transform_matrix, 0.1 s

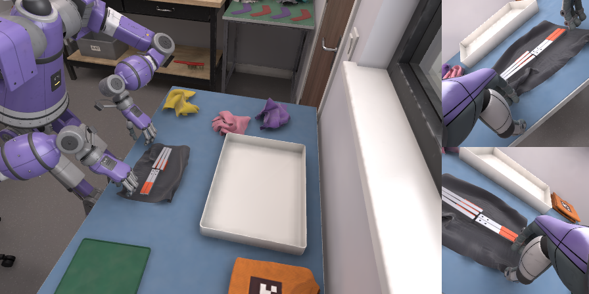R 376 -228 35, 1 4 -100, 100 -1 1, 32, tips 15 24 124, 21 71 125, 4 72 125, -12 73 122. L 324 -6 26, -8 -2 -100, -99 14 7, 35, tips 16 -25 123, 21 -74 125, 4 -77 125, -13 -77 122. Base. Camera 790 -712 762, -15 71 -69, 97 24 3
right matrix: 0.010 1.000 0.012 0.376 0.999 -0.011 0.035 -0.228 0.035 0.011 -0.999 0.035; gripper: 0.032; thumb: 0.015 0.024 0.124; index: 0.021 0.071 0.125; middle: 0.004 0.072 0.125; ring: -0.012 0.073 0.122
left matrix: -0.140 -0.987 -0.076 0.324 -0.990 0.142 -0.024 -0.006 0.035 0.072 -0.997 0.026; gripper: 0.035; thumb: 0.016 -0.025 0.123; index: 0.021 -0.074 0.125; middle: 0.004 -0.077 0.125; ring: -0.013 -0.077 0.122
base: 0.000 0.000 0.000

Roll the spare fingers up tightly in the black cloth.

right matrix: 0.011 1.000 0.013 0.376 0.999 -0.012 0.035 -0.228 0.035 0.012 -0.999 0.033; gripper: 0.034; thumb: 0.015 0.022 0.124
left matrix: -0.136 -0.988 -0.072 0.327 -0.990 0.138 -0.025 -0.011 0.034 0.068 -0.997 0.029; gripper: 0.033; thumb: 0.015 -0.023 0.124; index: 0.021 -0.072 0.125; middle: 0.004 -0.075 0.125; ring: -0.013 -0.076 0.122
